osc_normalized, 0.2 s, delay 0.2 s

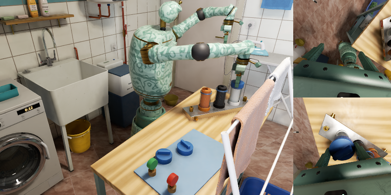R 591 -132 1019, -1 0 -100, -14 -99 0, 72. L 484 246 1168, 0 0 -100, 0 -100 0, 110. Base. Camera 481 -1388 1539, -31 82 -47, 94 35 -1

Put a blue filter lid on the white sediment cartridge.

[-0.001, -0.004, -0.003, -0.004, 0.004, -0.579, -0.15, 0.000, 0.000, 0.000, 0.000, 0.000, 0.000, -1.00, 0.000, 0.000, 0.000]
